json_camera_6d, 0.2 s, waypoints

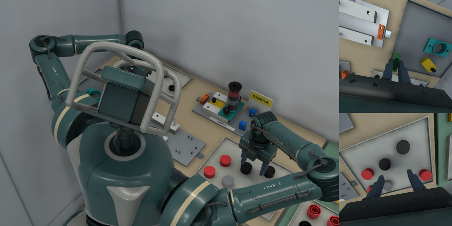R 277 174 1374, -1 70 72, 76 48 -45, 62. L -125 -104 1582, -2 68 73, -84 -41 36, 15. Base. Camera 1192, 1 -69 -72
{"right": {"position": [0.277, 0.174, 1.374], "rotation": [0.653, -0.538, 0.533, 0.757, 0.475, -0.448], "gripper": 0.062}, "left": {"position": [-0.125, -0.104, 1.582], "rotation": [-0.546, 0.606, -0.578, -0.838, -0.413, 0.358], "gripper": 0.015}, "base": [0.000, 0.000, 0.000]}

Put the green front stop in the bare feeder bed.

{"right": {"position": [0.277, 0.174, 1.374], "rotation": [0.653, -0.538, 0.533, 0.757, 0.476, -0.448], "gripper": 0.062}, "left": {"position": [-0.078, -0.067, 1.548], "rotation": [-0.558, 0.602, -0.572, -0.830, -0.415, 0.373], "gripper": 0.008}, "base": [0.000, 0.000, 0.000]}
